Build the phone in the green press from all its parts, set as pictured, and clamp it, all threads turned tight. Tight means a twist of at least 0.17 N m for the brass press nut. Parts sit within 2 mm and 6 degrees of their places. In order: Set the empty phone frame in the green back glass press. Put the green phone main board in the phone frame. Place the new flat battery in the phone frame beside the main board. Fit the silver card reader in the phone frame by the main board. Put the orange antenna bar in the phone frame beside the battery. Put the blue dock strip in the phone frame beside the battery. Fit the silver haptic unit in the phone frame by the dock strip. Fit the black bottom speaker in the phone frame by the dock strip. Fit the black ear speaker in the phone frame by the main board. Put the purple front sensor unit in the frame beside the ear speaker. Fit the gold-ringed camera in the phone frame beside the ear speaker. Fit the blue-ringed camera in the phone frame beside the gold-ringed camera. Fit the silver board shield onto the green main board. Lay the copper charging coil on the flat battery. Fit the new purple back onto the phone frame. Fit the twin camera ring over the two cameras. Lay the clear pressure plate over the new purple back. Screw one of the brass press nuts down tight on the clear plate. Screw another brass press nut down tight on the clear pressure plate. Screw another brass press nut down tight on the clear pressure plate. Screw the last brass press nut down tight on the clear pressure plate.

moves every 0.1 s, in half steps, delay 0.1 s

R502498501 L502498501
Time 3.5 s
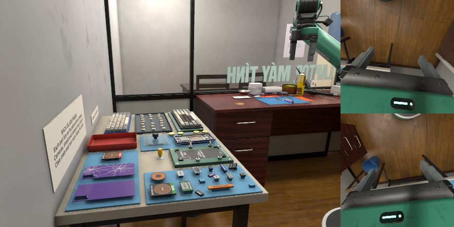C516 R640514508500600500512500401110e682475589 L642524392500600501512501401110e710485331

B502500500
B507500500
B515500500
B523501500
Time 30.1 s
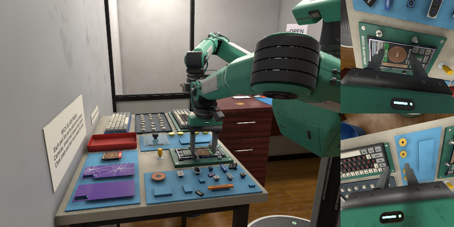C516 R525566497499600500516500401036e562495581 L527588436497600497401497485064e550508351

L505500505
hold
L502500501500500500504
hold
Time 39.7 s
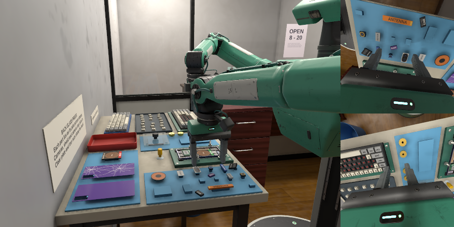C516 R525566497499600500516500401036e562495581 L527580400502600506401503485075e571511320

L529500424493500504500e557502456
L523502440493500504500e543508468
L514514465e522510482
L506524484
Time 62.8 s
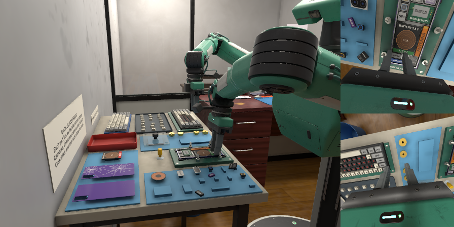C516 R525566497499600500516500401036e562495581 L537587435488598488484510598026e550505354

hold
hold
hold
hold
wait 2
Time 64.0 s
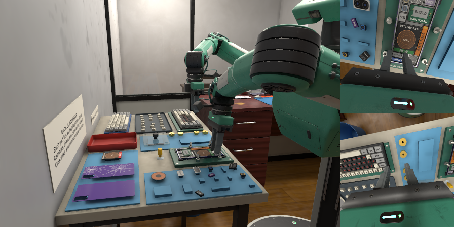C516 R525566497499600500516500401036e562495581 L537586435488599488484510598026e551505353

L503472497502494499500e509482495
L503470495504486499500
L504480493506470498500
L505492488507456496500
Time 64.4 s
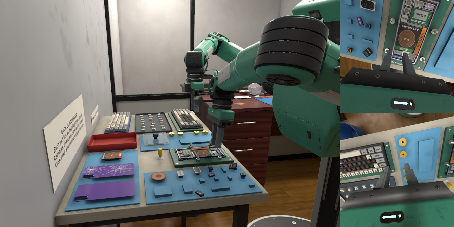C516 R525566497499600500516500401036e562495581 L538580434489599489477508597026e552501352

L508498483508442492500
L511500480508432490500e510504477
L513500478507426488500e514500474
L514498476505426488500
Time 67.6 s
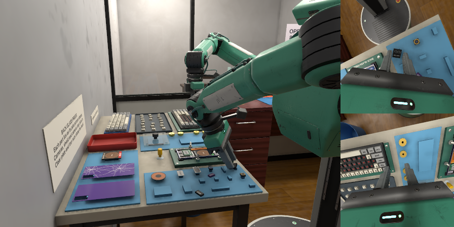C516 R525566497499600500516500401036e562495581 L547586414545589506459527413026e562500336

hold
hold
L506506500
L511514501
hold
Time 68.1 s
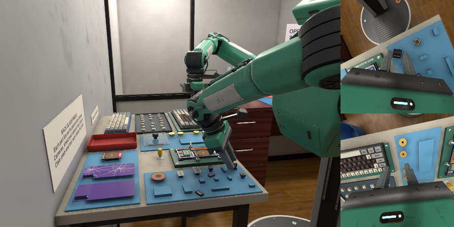C516 R525566497499600500516500401036e562495581 L547587414545589507459527413026e562500335

L504504499
L502500499
L502500499500500500497
hold
L502498499500500500497
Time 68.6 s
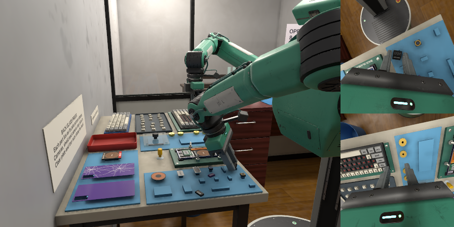C516 R525566497499600500516500401036e562495581 L548589414545589506459527413023e562501336

hold
L502498499500500500497
hold
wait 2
L502486499
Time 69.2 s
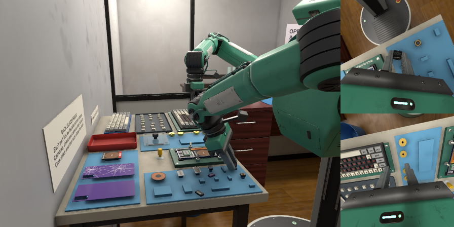C516 R525566497499600500516500401036e562495581 L548588414545589506460527413020e562501336

L502472499e506484500
L502458501502504501500e510480499
L503454503505510503500e512482497
L498468509512524507500e505498497
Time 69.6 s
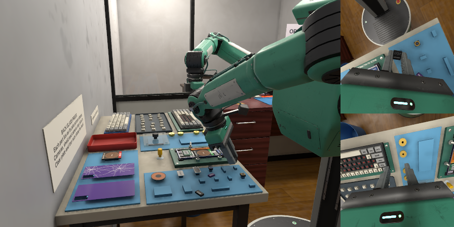C516 R525566497499600500516500401036e562495581 L548582414545589506458528414020e563498335

L496484516519540509500e495512497
L494494522528556513500e488522501
L492498531534568518500e484528502
L489498536534574520500e481532505
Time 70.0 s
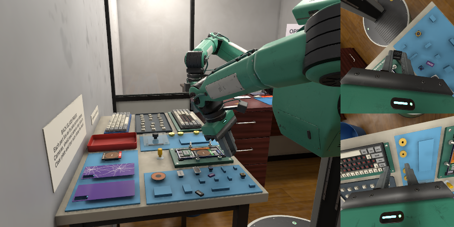C516 R525566497499600500516500401036e562495581 L546579418540591507430535438020e563499335

L489498538530576521500e478530512
L488498539528578521500e479526514
L488500540528578521500e479526514
L488500540527578522500e477528516
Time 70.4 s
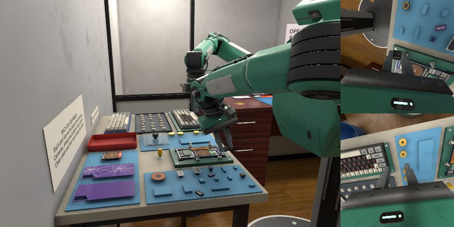C516 R525566497499600500516500401036e562495581 L544579426530595508405531493020e559505337

L488500539525578522500e478524520
L488498539522580521500e479522522
L488498540520580522500e479522522
L490498540518580522500e480522524
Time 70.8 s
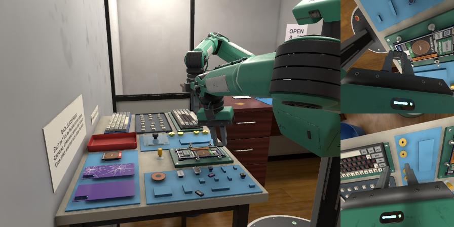C516 R525566497499600500516500401036e562495581 L541579435521597510415513551020e555509341

L489498538516582523500e480520526
L490498534514580523500e483518523
L491498529512574522500e486516518
L496502522509560518500
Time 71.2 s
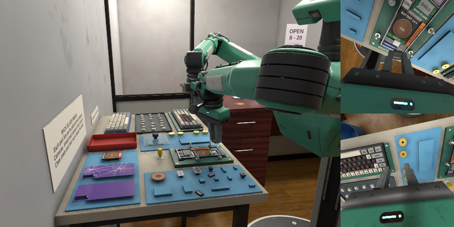C516 R525566497499600500516500401036e562495581 L539579443511599512457494590020e551513346

L497508513506544513500
L498520507502524508500
L501530502501508504500
L502532499
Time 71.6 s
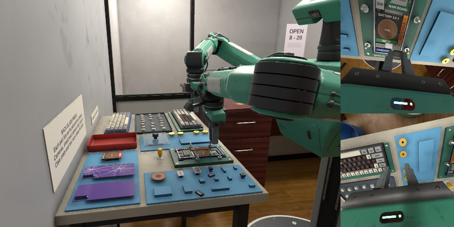C516 R525566497499600500516500401036e562495581 L538582446507599512483489598020e549516348

L501524498
L501512498
L502502499500500500500
hold
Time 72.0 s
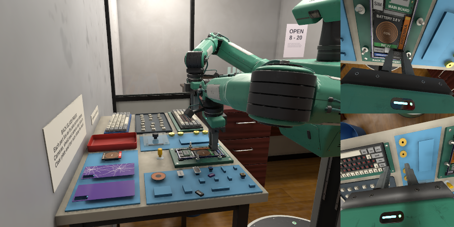C516 R525566497499600500516500401036e562495581 L538587446506599512483489598020e548519348

hold
L503500497
L503502497
L501504498
L502502499500502500500
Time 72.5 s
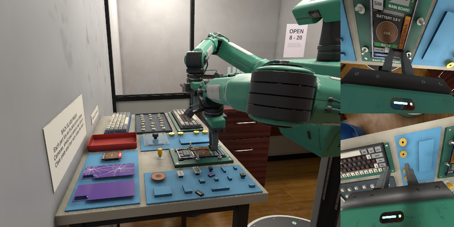C516 R525566497499600500516500401036e562495581 L538587446507599512484489598020e548520348

L501500498
L499498496
L498498494e502494499
L501498496500500500504
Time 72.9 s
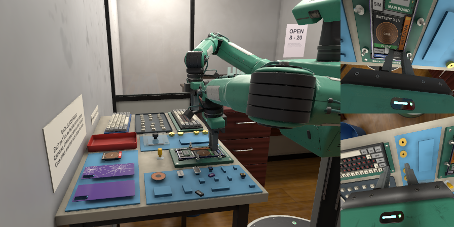C516 R525566497499600500516500401036e562495581 L537587446507599512484489598020e548520348

hold
hold
L502500499
L502498499
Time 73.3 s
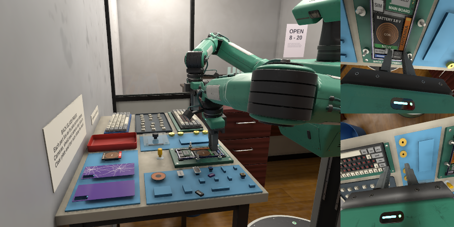C516 R525566497499600500516500401036e562495581 L537587445507599512484489598024e549519348

L502492499
L502486499
hold
hold
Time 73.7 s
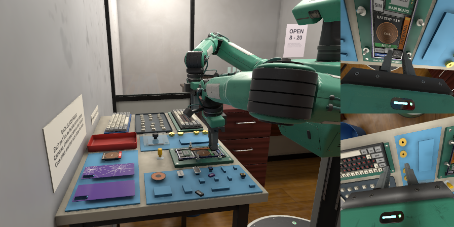C516 R525566497499600500516500401036e562495581 L537586445507599512484489598024e549519348

hold
L502488499
L501478498
L500470492500498500500
L497472480498494501504
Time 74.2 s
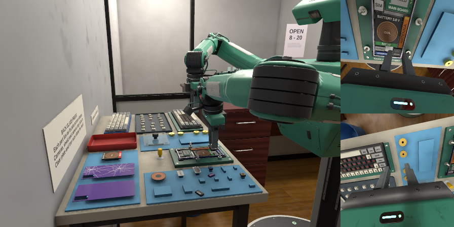C516 R525566497499600500516500401036e562495581 L537584445507599512484489598024e549517348

L492482461496488501500
L486492440496484501500
L480498418496482501500e536496441
L477500407494480502500e541494437
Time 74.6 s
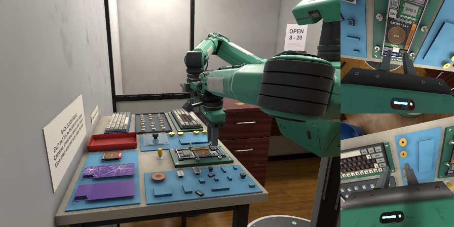C516 R525566497499600500516500401036e562495581 L535580438506599511477491597028e552516342

L476498403494478502500e544500439
L476498401494478500500e546502440
L476498401494480502500
L474498401492480502500
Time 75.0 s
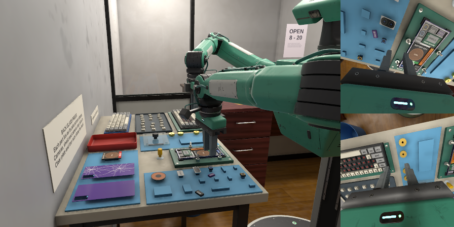C516 R525567497499600500516500401036e562495581 L529580418504600508463494593028e562515328

L476498401492480502500
L474498403495480503500e546504455
L475498407495480503500e542504462
L478500417494480502500e535502470
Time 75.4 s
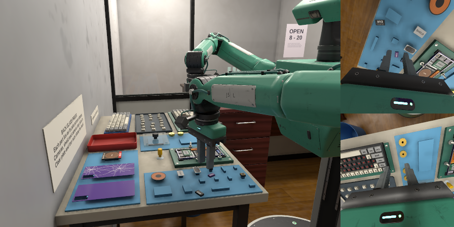C516 R525566497499600500516500401036e562495581 L523580397501600504449497586028e572516317

L485504436494482502500
L490506455497488503500
L496518476499494502500
L497530490
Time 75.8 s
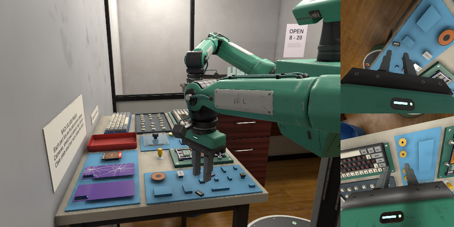C516 R525566497499600500516500401036e562495581 L519581383500600501439499579028e578517311

L499530498
L502522501
L502512501
hold
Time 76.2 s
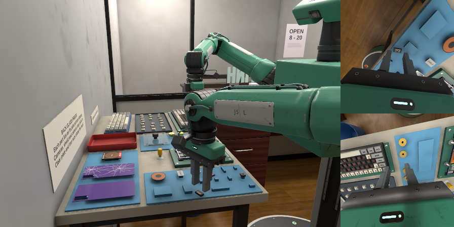C516 R525566497499600500516500401036e562495581 L518587382499600501438499579028e578520311

hold
hold
L502510499
L502520499
L502516499498500499500
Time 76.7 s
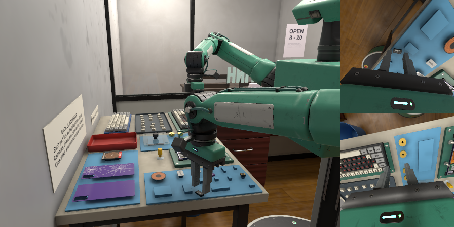C516 R525566497499600500516500401036e562495581 L518588382499600501438499579028e578521311

hold
L502498501500500500500
hold
L502498499500500500497
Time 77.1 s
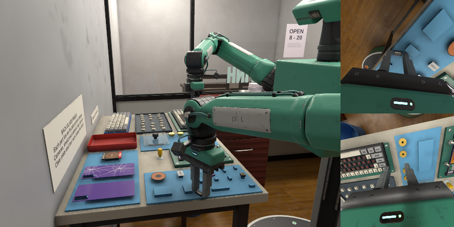C516 R525566497499600500516500401036e562495581 L518590382500600500438500579028e577522311

hold
L502498499500500500497
hold
L502498499501500502497
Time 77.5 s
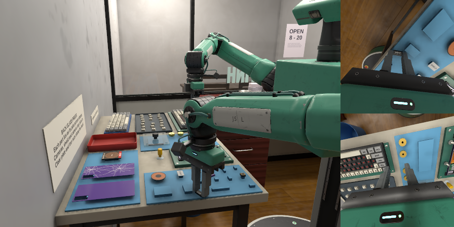C516 R525566497499600500516500401036e562495581 L518590382500600500438500579022e577522311

hold
L502500501500500500500
hold
hold
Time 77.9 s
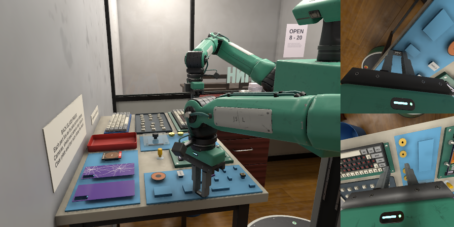C516 R525566497499600500516500401036e562495581 L518590382499600500438499579021e577522311

L502498499
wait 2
L500488500e499490502
L501476502
L502468506500490500500
L501468512499478502500
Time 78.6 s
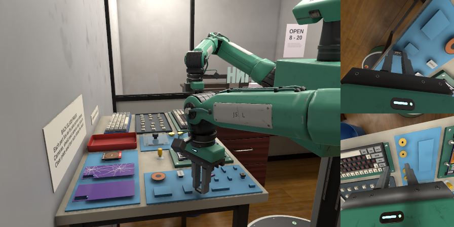C516 R525566497499600500516500401036e562495581 L518587382499600500438499578021e577520311

L496476524499456504500
L491488537499436504500e472486526
L489496551500422506500e462482537
L485498560500414508500e458482542
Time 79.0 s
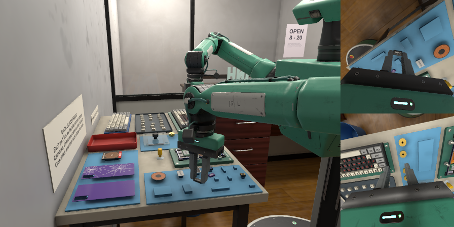C516 R525566497499600500516500401036e562495581 L517584388497600499414498551021e575517314

L484500564502410508500e455484547
L485498568504406507500e454484552
L485498568505408509500e456484553
L485498568505408509500e457486555
